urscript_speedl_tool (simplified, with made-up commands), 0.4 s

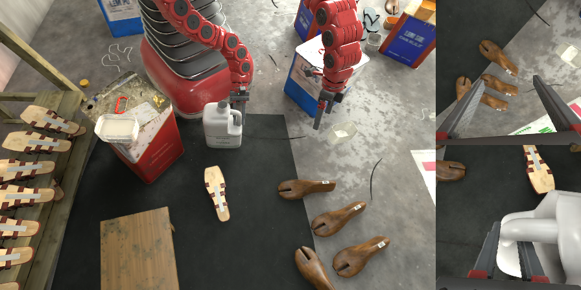R 82 936 626, 0 77 -64, -100 3 3, 24. L 347 725 501, 8 98 -17, 63 8 77, 80. Camera 1102, -1 88 48, 100 1 0

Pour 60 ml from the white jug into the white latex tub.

right: speedl(in_tool([0.109, 0.010, -0.069, 0.07, 0.01, 0.42]), a=5)
right: rq_move(255)
left: speedl(in_tool([0.000, 0.000, 0.000, 0.00, 0.00, 0.00]), a=5)
left: rq_move(0)
